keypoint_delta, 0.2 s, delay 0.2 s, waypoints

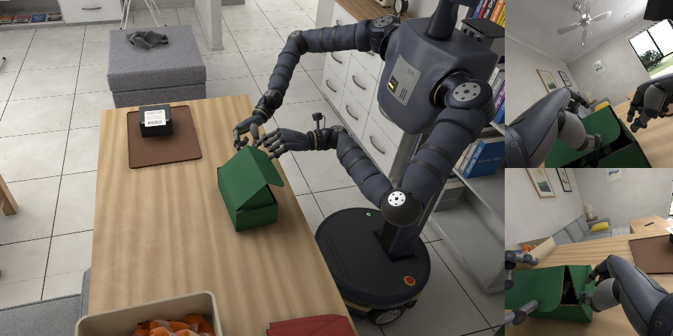R 1 816 989, 6 58 -81, -98 -10 -15, 8, tips 16 30 124, 15 64 126, 7 43 74, -10 41 66, -21 39 59. L 57 755 923, -76 65 -4, 63 75 21, 38, tips 15 -10 124, 15 -84 125, 6 -43 74, -10 -40 66, -22 -39 59. Base. Camera 927, 2 67 74, 100 -3 0

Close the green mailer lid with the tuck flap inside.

R463490467536526538547532531t500500500i500500500m500500499r500500500l501500499 L499500499505505503498500501t500500500i500500500m500500499r500500500l500500500 B500500500
